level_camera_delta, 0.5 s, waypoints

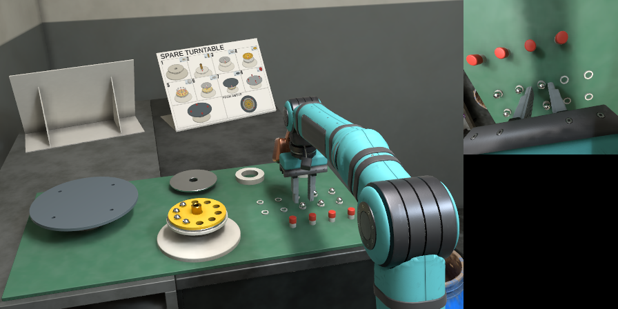R 150 658 1193, 0 100 0, -98 0 -18, 30. Camera 701, -2 41 91, 100 5 0

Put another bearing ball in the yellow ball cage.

R498506500500501501500
